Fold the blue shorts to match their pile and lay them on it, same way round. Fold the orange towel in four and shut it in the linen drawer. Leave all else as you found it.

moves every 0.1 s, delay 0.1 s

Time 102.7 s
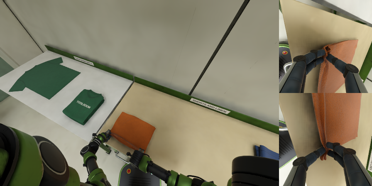C553 R505746289523581554537442572005t500490643i512512647m488512646e569659234 L437746325527582551538442572007t500511644i512488645m488487645e462658234 E504553

R501498500t500475502i500522500m500522500 L500497499t500524502i500479502m500480502
R500498500t500486501i500513500m500512500 Lt500513501i500489501m500489501
R500498500t500496500 L500498500t500504500m500496500
R500498500i500501500 L500498500
R500497500t500501500m500499500 L500498500
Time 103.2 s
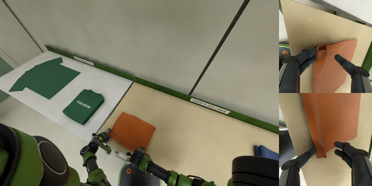C553 R505745290523581554537442572046t500468645i512531647m488531646e569659234 L437746325527582551538442572046t500532645i512469647m488469647e462657234 E504553

R500498499 L500498499
R499498497 L499498497
R498498495i500499500 L498497495
R497497492 L497496492
R496495490 L496495490
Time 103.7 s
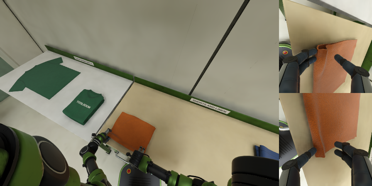C553 R504744288523581554537442572045t500468645i512531647m488530646e570659234 L436745323527582551538442572045t500532645i512469647m488469647e464657233 E504553

R495493488 L495494488499500500500
R494492487 L494492487
R494491487 L494490487498500501500
R494490487 L494489488498500501500
R494489488 L494488489497500502500
